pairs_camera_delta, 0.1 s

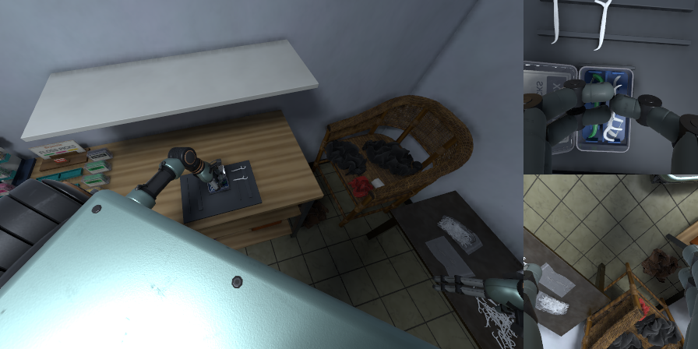R 555 324 534, 0 53 85, -91 -34 21, 126, tips 0 -75 146, 12 74 147, -12 74 147. L -181 31 880, 38 39 84, 29 81 -51, 0, tips 0 9 130, 12 -6 130, -12 -7 131. Base. Head 24 58. Camera 819, 0 -53 -85

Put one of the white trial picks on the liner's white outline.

R: position x=+0 y=+0 z=+0 | L: position x=+1 y=+9 z=+8 rotation rx=-0.8 ry=-2.0 rz=+1.2 thumb thumb_x=+0 thumb_y=-2 thumb_z=-2 index index_x=+0 index_y=+2 index_z=-1 middle middle_x=+0 middle_y=+4 middle_z=-2 | base forward=+0 left=+0 turn_left=+0.0
